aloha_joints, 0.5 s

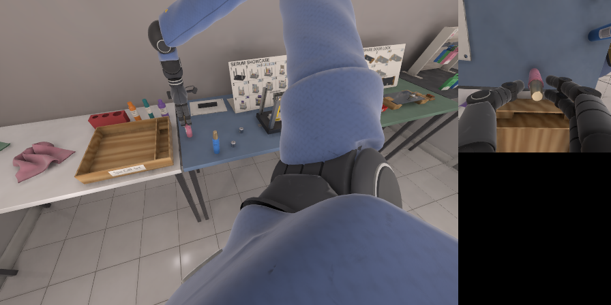R joints -45 138 33 109 -58 24 -2, 720 -383 112, -3 1 -100, -86 51 4, 40, tips 0 -32 177, 15 30 178, -15 31 178. Torso joints 639. Base. Head -47 48. Camera 110 -64 592, 45 -48 -75, -73 -69 0
[-0.790, 2.406, 0.568, 1.906, -1.012, 0.419, -0.044, 0.26, 0.000, -0.032, 0.177, 0.015, 0.030, 0.178, -0.015, 0.031, 0.178, 0.639, 0.000, 0.000, 0.000, -0.814, 0.843]

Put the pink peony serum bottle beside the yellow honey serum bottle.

[-0.823, 2.401, 0.565, 1.909, -0.989, 0.384, -0.037, 0.11, 0.000, -0.021, 0.177, 0.015, 0.021, 0.178, -0.015, 0.018, 0.178, 0.639, 0.000, 0.000, 0.000, -0.814, 0.843]
